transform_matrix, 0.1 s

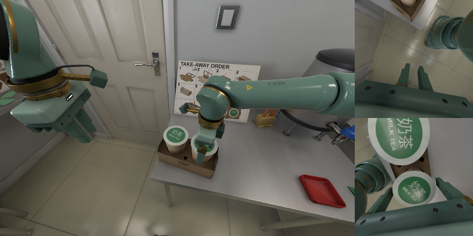R 434 -43 123, 0 -1 -100, 98 -20 0, 110. L 334 263 257, 1 0 -100, -98 -20 -1, 22. Base. Camera 186 13 488, 71 11 -69, 15 -99 0
right matrix: 0.195 0.981 -0.004 0.434 0.981 -0.195 -0.011 -0.043 -0.012 -0.001 -1.000 0.123; gripper: 0.110
left matrix: 0.204 -0.979 0.013 0.334 -0.979 -0.204 0.001 0.263 0.002 -0.013 -1.000 0.257; gripper: 0.022
base: 0.000 0.000 0.000

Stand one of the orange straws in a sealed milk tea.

right matrix: 0.195 0.981 -0.004 0.434 0.981 -0.195 -0.011 -0.043 -0.012 -0.002 -1.000 0.141
left matrix: 0.204 -0.979 0.014 0.334 -0.979 -0.204 0.001 0.263 0.002 -0.014 -1.000 0.257
